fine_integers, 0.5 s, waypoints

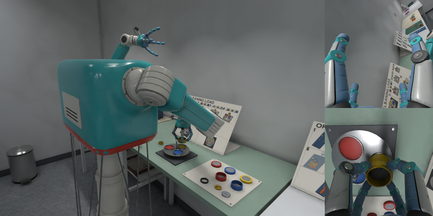R 430 -31 81, 0 2 -100, 66 -75 -1, 42, tips 0 -27 123, 28 0 123, 0 28 123, -28 0 123. L 432 189 614, 37 -93 -7, -93 -37 5, 126, tips 0 73 123, 73 0 123, 0 -73 123, -73 0 123. Base. Camera -322 -720 532, 64 73 -26, 75 -66 0
42958,-3140,8143,-29228,-11069,-19,4215,0,-2734,12300,2773,0,12253,0,2821,12274,-2783,0,12268,43207,18884,61436,15587,-10017,14034,12610,0,7272,12312,7280,0,12308,0,-7281,12308,-7280,0,12308,0,0,0

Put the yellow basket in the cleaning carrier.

43107,-2987,5294,-29203,-11091,-24,2738,0,-1744,11943,1416,0,11727,0,1336,11737,-1375,0,11736,43160,18901,61439,15583,-10019,14040,12610,0,7274,12311,7282,0,12307,0,-7282,12307,-7282,0,12307,46,2,-2
